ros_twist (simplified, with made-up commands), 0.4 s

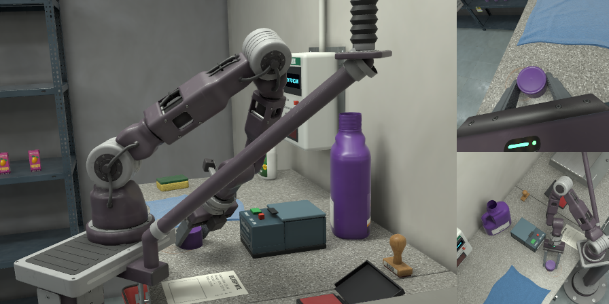R 338 11 23, 25 65 -72, 93 -36 0, 57. Camera -542 -662 450, 83 52 -21, 53 -85 -5

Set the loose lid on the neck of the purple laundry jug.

twist: {linear: {x: 0.002, y: -0.003, z: 0.042}, angular: {x: 0.00, y: 0.00, z: 0.00}}
gripper: {position: 0.047}
